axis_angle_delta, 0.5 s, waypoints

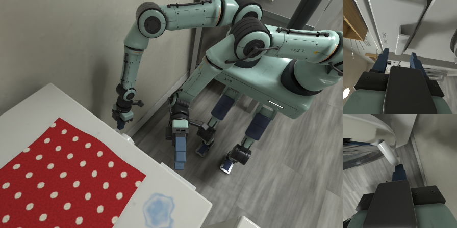R 379 -447 485, 34 -6 -94, -18 -98 0, 0. L 435 -69 754, 81 58 0, 0 0 -100, 59. Camera 611 12 1309, -45 -31 -84, -59 80 2

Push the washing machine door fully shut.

right position: 1.3 0.0 0.1; rotation: -0.18 -0.98 0.08 1.4
left position: 0.1 0.0 0.0; rotation: 0.04 1.00 0.07 0.2
